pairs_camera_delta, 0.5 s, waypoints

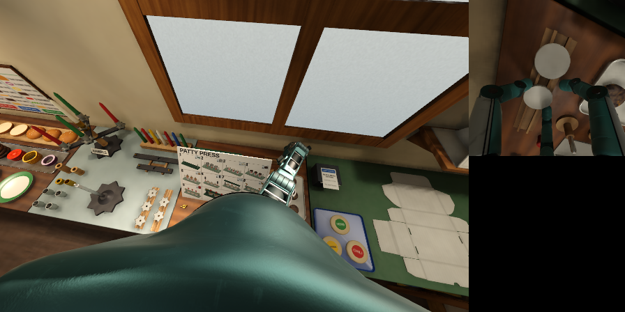R 308 38 927, 0 52 86, -30 82 -49, 54, tips 0 -37 152, 28 16 152, -32 19 152. Base. Camera 838, 0 -51 -86

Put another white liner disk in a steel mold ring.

position x=-20 y=-3 z=-45 grip=-21 thumb thumb_x=+0 thumb_y=+11 thumb_z=-2 index index_x=-8 index_y=-5 index_z=-3 middle middle_x=+13 middle_y=-7 middle_z=-4 | base forward=-1 left=+0 turn_left=+0.0
